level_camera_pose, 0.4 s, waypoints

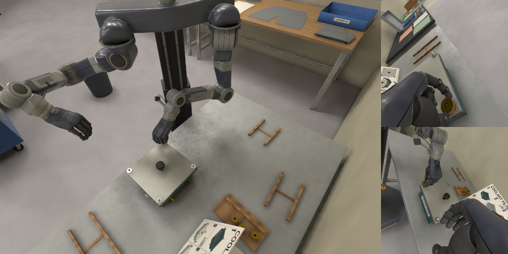R -469 595 498, -1 100 0, 100 1 -4, 40, tips 15 19 124, 21 74 126, 4 74 125, -13 75 122, -28 76 109. L -182 790 589, 0 100 0, 65 0 76, 7, tips 5 -33 124, 27 -65 126, 7 -45 70, -10 -42 63, -22 -41 56. Base. Camera 916, -4 76 65, 100 5 0
R383649374499600500600501496040t500500500i500500500m500500500r500500500l500500500 L455697397500600500565500576007t500500500i500500500m500500500r500500500l500500500 B500500500

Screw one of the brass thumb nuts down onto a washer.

Ri500499500 L455697397500600500565500576006t491501500i507501500m500500499l501500499
